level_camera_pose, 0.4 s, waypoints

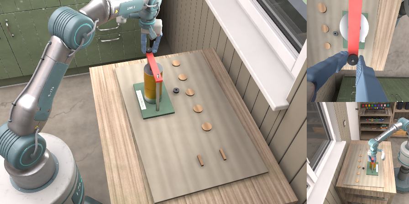R -33 928 1079, -6 100 0, -100 -6 -3, 27. Base. Camera 1182, 0 77 64, 100 0 0
R492732520494600500400494497027 B500500500

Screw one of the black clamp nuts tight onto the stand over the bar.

R493732522495600506434492574014
